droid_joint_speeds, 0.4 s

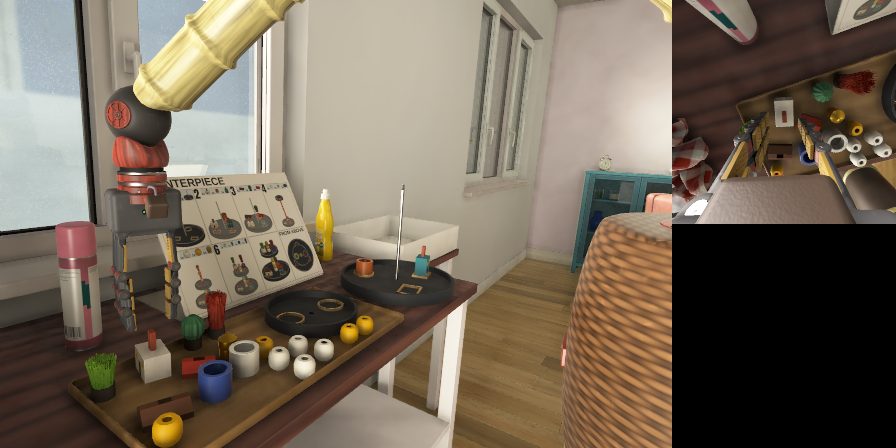R joints -21 53 22 55 0 50 40, 734 272 110, -1 -1 -100, -33 -95 1, 47. Torso joints 328. Base. Camera 197 611 361, 53 -83 -19, -84 -54 4

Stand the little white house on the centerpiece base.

[0.00, 0.01, 0.00, -0.01, 0.00, 0.00, 0.00, 0.64, 0.000, 0.000, 0.000, 0.000]
